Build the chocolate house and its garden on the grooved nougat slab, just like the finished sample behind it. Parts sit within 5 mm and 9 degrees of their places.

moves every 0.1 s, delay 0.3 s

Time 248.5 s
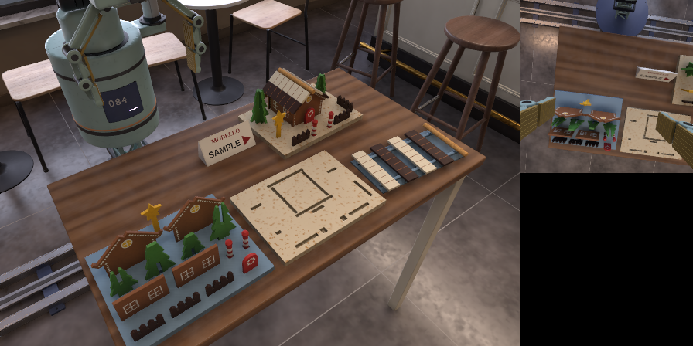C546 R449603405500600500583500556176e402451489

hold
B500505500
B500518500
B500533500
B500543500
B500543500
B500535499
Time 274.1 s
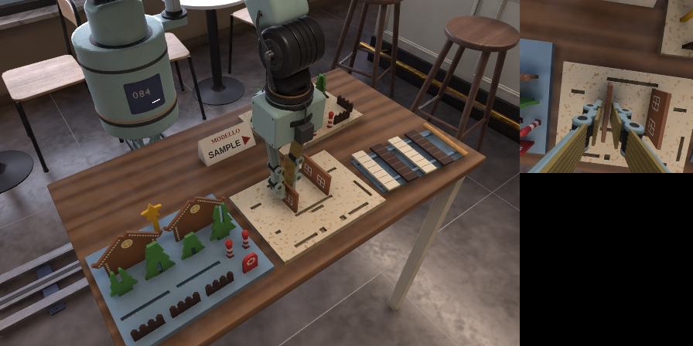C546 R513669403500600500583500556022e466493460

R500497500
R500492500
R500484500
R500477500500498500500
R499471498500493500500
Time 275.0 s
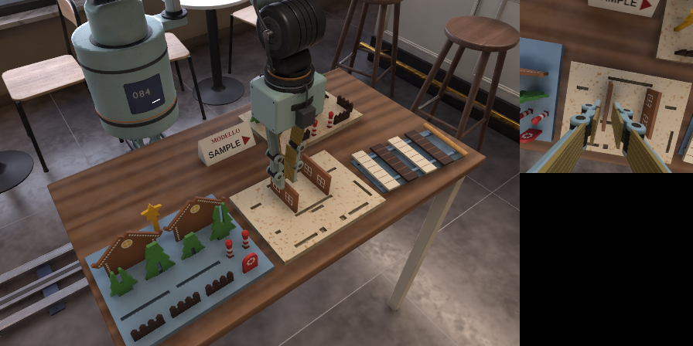C546 R513657402500600500578500563022e461486465

R494488484500481500500
R493493482500481500500
R492498481500481501500
R492501481500481500500
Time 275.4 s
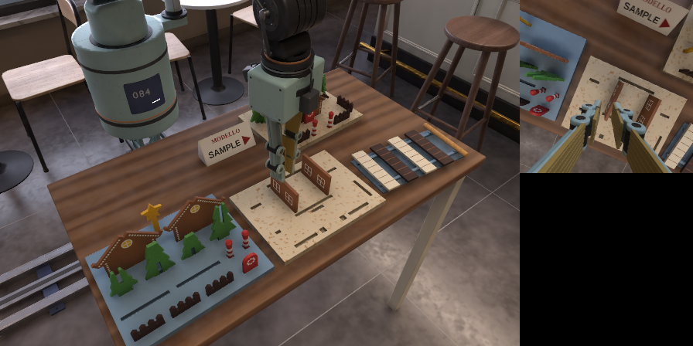C546 R511649397500600500559500581022e458484465

R492503481500481500500
R492505481499482500500
R493506482499482500500
R493507482499481500500
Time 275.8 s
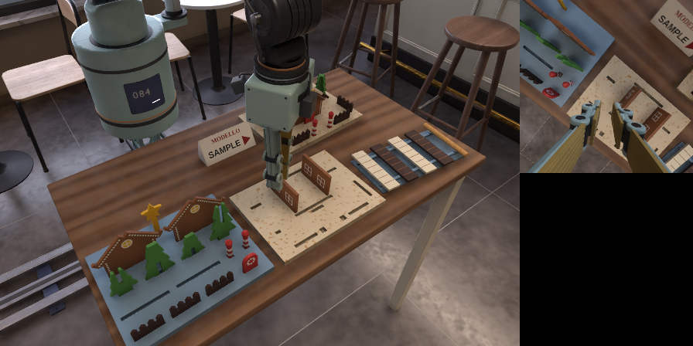C546 R508649390500600501534499594022e456486460

R492507481499481500500
R492506481499481500500
R493506481499481500500
R493507482499481500500
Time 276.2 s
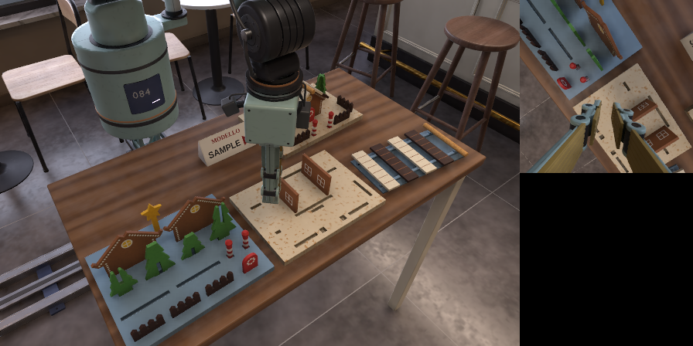C546 R504652382500600501508499600022e455490455

R492507482499482500500
R492506482499482500500
R493507482499482500500
R493507481499481500500
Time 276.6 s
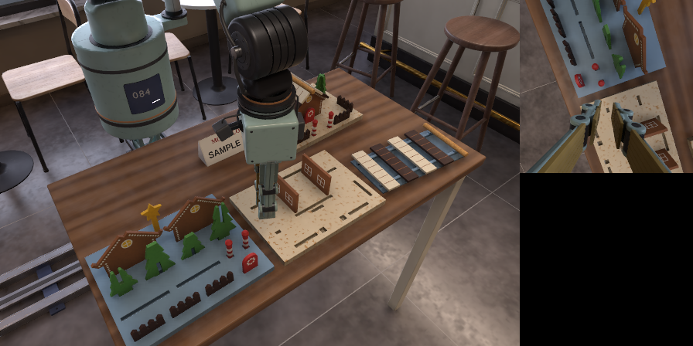C546 R501654375499600501481499598022e454493450

R492507479499481500500
R491507479499484500500
R492507479499487499500
R492508481500491500500
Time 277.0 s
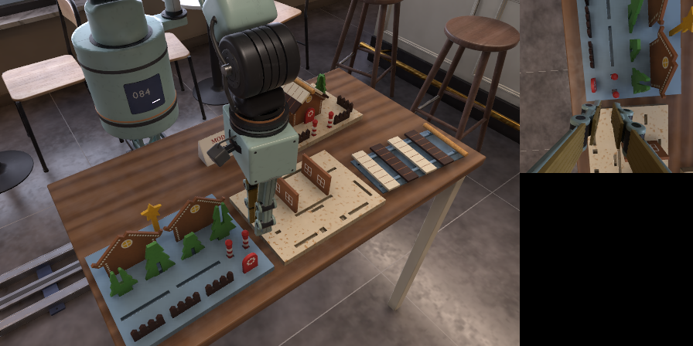C546 R498657367499600501455499589022e453498445

R493506483499495500500
R496504489499498500500
R498502494
hold
